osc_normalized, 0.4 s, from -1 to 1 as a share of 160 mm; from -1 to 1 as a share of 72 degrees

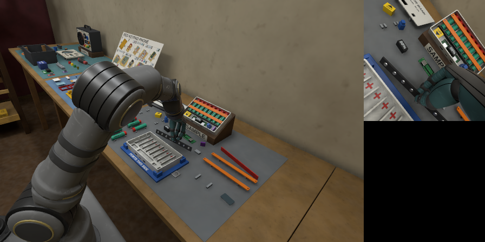R 486 109 46, -27 -4 -96, 96 12 -27, 0, tips 13 34 104, 17 47 106, 4 47 105. Base. Camera 52 -359 508, 60 61 -52, 73 -68 6

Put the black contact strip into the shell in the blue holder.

[-0.085, 0.025, 0.138, -0.039, 0.112, 0.321, 0.99, 0.000, 0.000, 0.000, 0.000, 0.000, 0.000, 0.000, 0.000, 0.000, 0.000, 0.000, 0.000]
